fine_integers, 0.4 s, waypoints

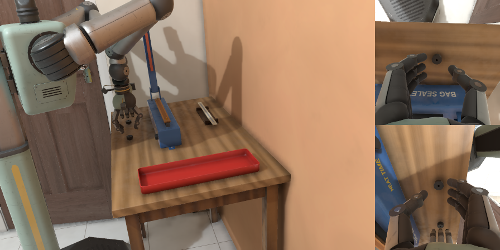R 317 -9 59, 0 1 -100, -95 32 0, 41, tips 0 -30 145, 23 28 146, 0 29 146, -23 28 146. L 381 168 58, 0 -1 -100, 37 93 -1, 47, tips 0 32 145, 23 -30 147, 0 -33 147, -23 -30 147. Base. Camera -81 -1224 554, 45 81 -38, 85 -52 -9
31749,-857,5909,-18284,25468,114,4079,0,-2960,14465,2303,2771,14623,0,2889,14648,-2303,2776,14619,38123,16795,5845,-5975,-30833,94,4670,0,3171,14502,2303,-2971,14679,0,-3269,14692,-2303,-2960,14655,0,0,0

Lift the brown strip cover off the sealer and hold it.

33413,-3602,13676,-18289,25478,106,4203,0,-3023,14457,2303,2823,14630,0,2907,14639,-2303,2854,14628,40090,13842,12147,-13872,-28168,149,4659,0,3286,14491,2303,-3106,14657,0,-3181,14676,-2303,-3058,14653,2,5,-1
